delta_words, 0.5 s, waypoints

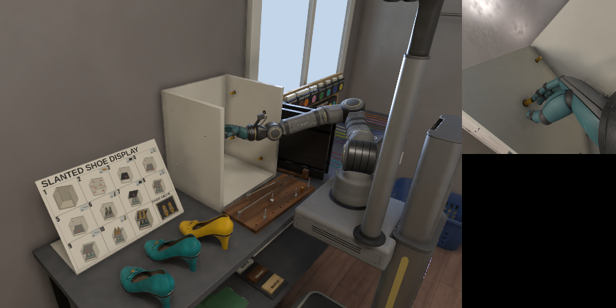R -37 481 1102, -69 2 -72, -72 0 69, 21, tips 13 22 105, 20 55 105, 5 56 105. Base. Camera 773, 1 45 89, 100 -2 0

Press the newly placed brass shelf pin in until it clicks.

R right 14 down 1 away 19 ccw 1 open 2t500500500i500504500m500500500 B500501501
